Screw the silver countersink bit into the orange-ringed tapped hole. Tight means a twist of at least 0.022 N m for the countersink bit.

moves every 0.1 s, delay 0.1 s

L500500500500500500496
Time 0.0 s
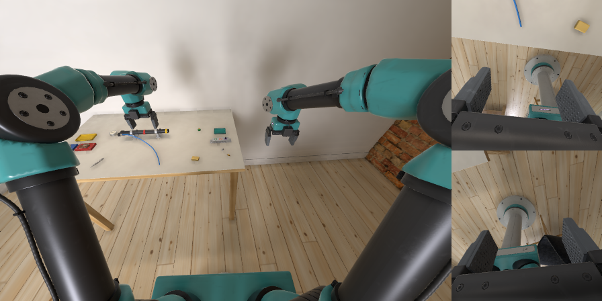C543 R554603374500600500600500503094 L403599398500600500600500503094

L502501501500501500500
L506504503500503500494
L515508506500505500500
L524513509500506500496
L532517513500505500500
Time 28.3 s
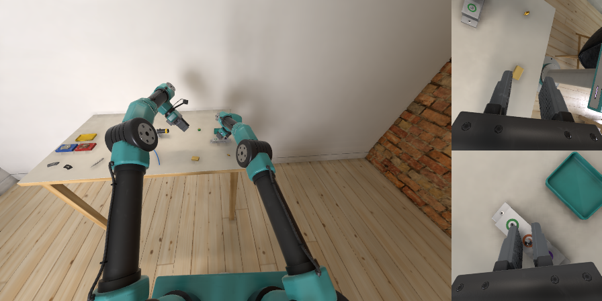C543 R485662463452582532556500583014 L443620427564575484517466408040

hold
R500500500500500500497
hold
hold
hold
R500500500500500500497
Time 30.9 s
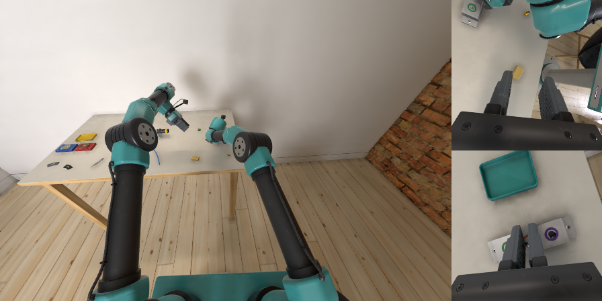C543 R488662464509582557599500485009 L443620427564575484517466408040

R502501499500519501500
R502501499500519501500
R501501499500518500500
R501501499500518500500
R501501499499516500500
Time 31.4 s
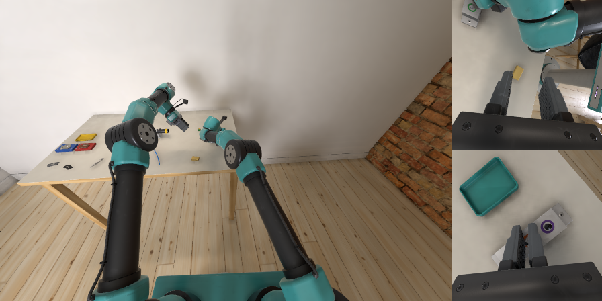C543 R489662463530582549586500449009 L443620427564575484517466408040

R501501499499514500500
R501501499500511501500
R500501499500507501508
R500501499500504500500
hold
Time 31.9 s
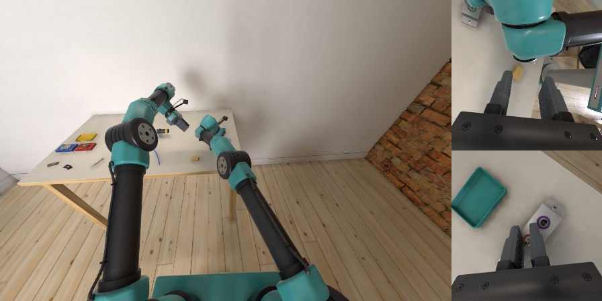C543 R489662463536582544578500437017 L442620427564575484517466408040

hold
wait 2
R500500501500497500500
R500500501500494500500
R500499501500491500500
R498500501500488500500
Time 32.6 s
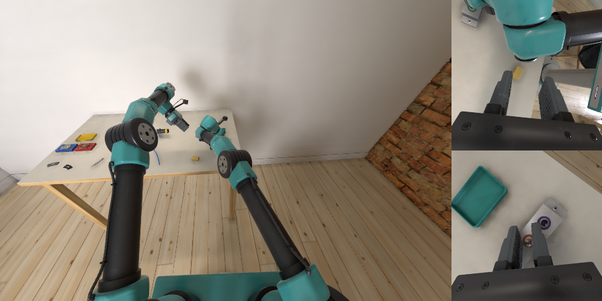C543 R489662463534582547581500442017 L443620427564575484517466408040

R499500501500485500500
R499500500500483500500
R499500500500482501500
R498500500500481501500
R498499501500481500500
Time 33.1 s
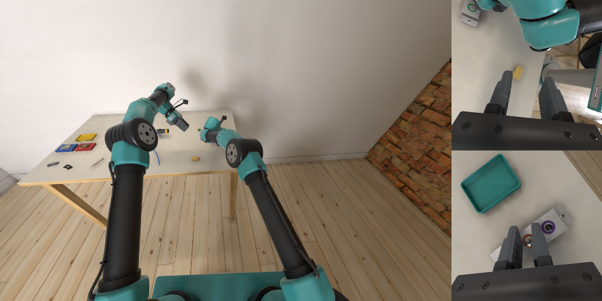C543 R488662464518582555595500469017 L443620427564575484517466408040

R498499501500482500500
R499500500500482500500
R499500500500482500500
R498500500499482500500
R498500500499482500500
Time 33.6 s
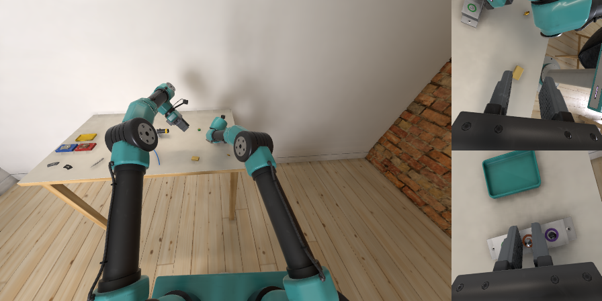C543 R487662464498582557600499504017 L443620427564575484517466408040

R498499500500482501500
R498500500500482501500
R498500499500481500500
R499500499500481499500
R499500499500482499500
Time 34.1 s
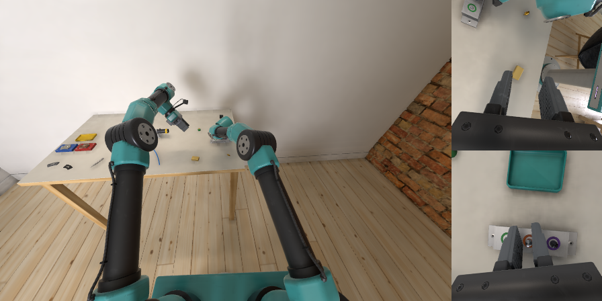C543 R486662464478582553592500538017 L443620427564575484517466408040

R499501499499482500500
R498500499500481500500
R498499499500481500500
R498500498500481500500
R499500499500482500500
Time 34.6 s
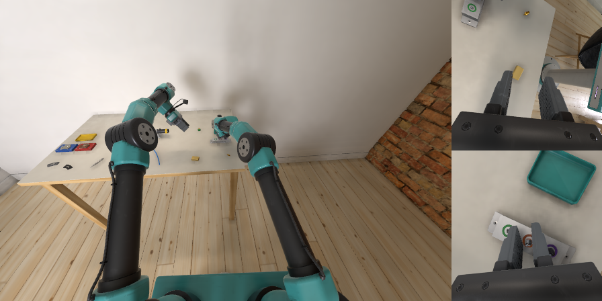C543 R485662463460582541571500570017 L442620427564575484517466408040

R499500499500484500500
R499500498500486500500
R499500499500491500500
hold
R500500500
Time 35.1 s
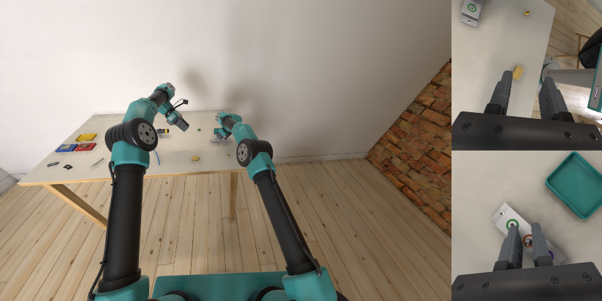C543 R485662462452582532556500583017 L442620427564575484517466408040

R501500500500501500497
hold
R500500500500500500497
R500500500500500500497
R500500500500500500497
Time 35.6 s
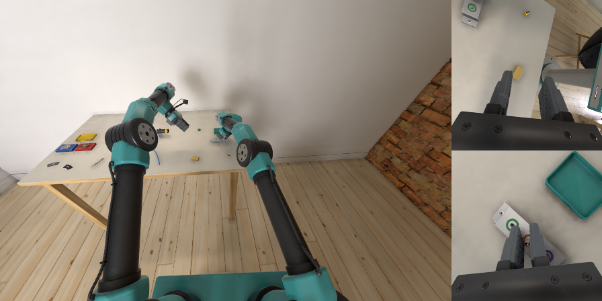C543 R485662462452582532556500583011 L443620427564575484517466408040

hold
R499500500499500500497
hold
hold
hold
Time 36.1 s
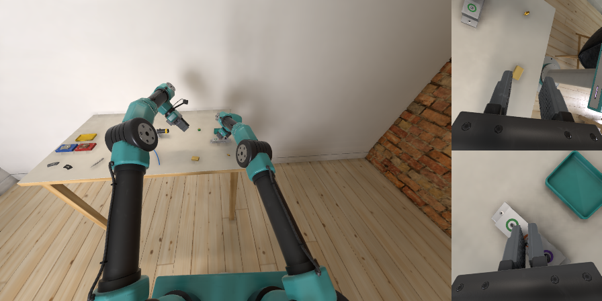C543 R485662463453582532556500583008 L443620427564575484517466408040

R500500500500506500500
R500500501500512500500
R501500501500515500500
R501500501500518500500
R501500501500519500500
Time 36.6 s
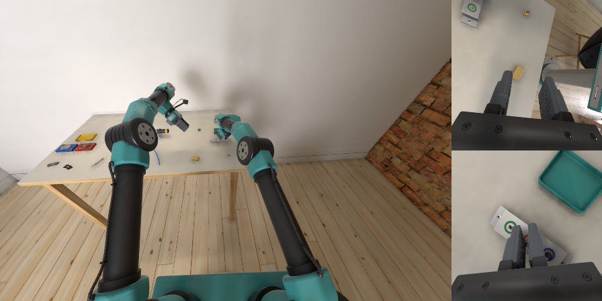C543 R485662463461582542573500569009 L442620427564575484517466408040

R501500501500519501500
R502500501500518501500
R502500501500518500500
R502500501500518500500
R501500500500518501500
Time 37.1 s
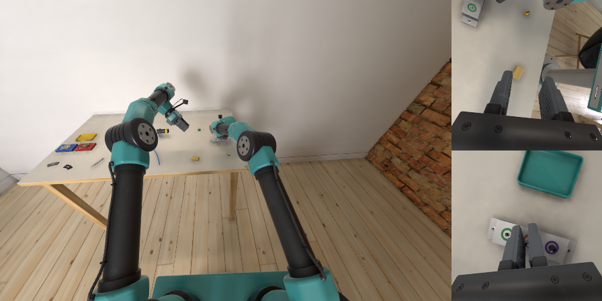C543 R486662464476582552590499543009 L443620427564575484517466408040

R501500500500519501500
R501500500500519501500
R502500500500518500500
R502500500500518500500
R502500500500518501500
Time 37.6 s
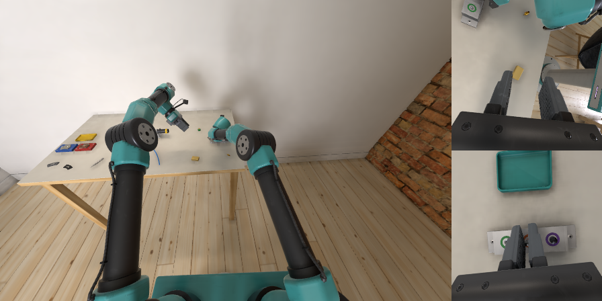C543 R487662464496582557600499509009 L442620427564575484517466408040

R501500500500518501500
R501500500500518501500
R501500499500518500500
R502500499500518500500
R502500499500518501500
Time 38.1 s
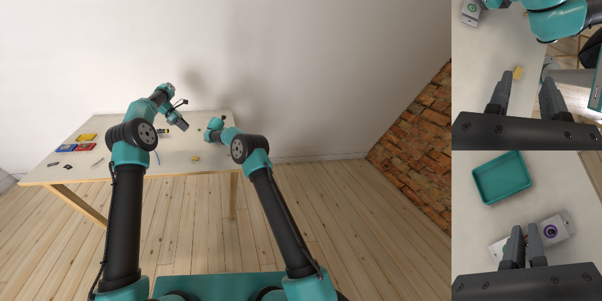C543 R488662464515582556597499474009 L442620427564575484517466408040

R501501499500518501500
R501501499500518500500
R501501499499516500500
R501501499500514500500
R501501500500510500500
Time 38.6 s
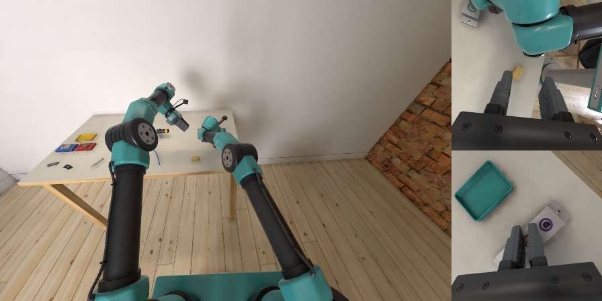C543 R489662463533582547582500442009 L443620427564575484517466408040

R501501500500507500508
R500501500500504501500
hold
hold
R500500500
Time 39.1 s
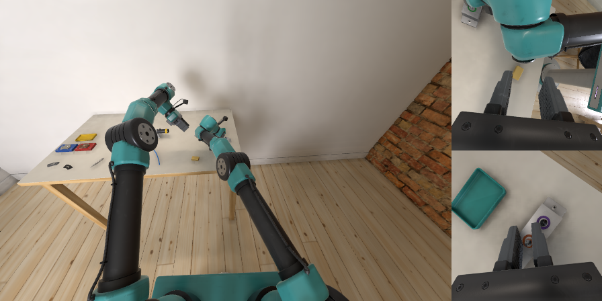C543 R489662463536582544578500437017 L443620427564575484517466408040

hold
hold
hold
R500500500500497500500
R500500501500494500500
R500500502500492500500
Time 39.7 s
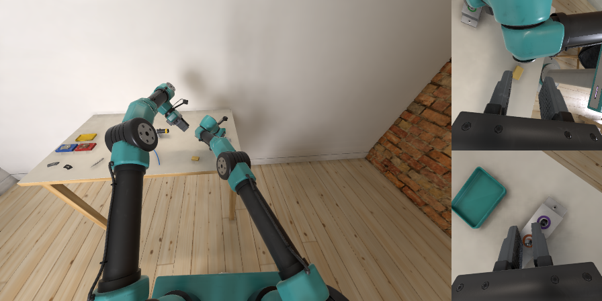C543 R489662463535582546580500439017 L443620427564575484517466408040

R499501502500489500500
R500500502500485500500
R500500502500483500500
R499501502500482500500
R498501503500482500500
